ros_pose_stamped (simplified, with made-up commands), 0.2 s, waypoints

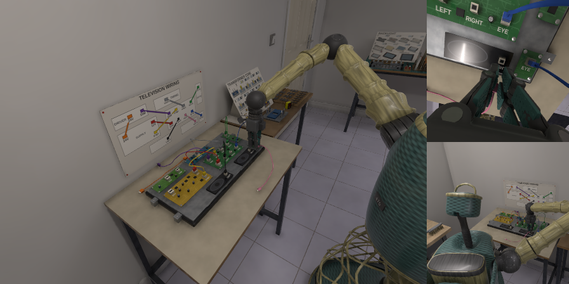R 602 -370 93, -1 1 -100, -44 -90 0, 9. Base. Camera 584 549 718, 20 -81 -55, -98 -20 -7
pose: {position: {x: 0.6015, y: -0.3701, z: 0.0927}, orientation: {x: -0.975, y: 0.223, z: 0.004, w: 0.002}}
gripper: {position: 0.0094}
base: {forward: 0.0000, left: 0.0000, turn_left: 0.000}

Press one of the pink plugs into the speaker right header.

pose: {position: {x: 0.6157, y: -0.3769, z: 0.0792}, orientation: {x: -0.975, y: 0.223, z: 0.005, w: 0.002}}
gripper: {position: 0.0080}
base: {forward: -0.0001, left: 0.0000, turn_left: 0.000}
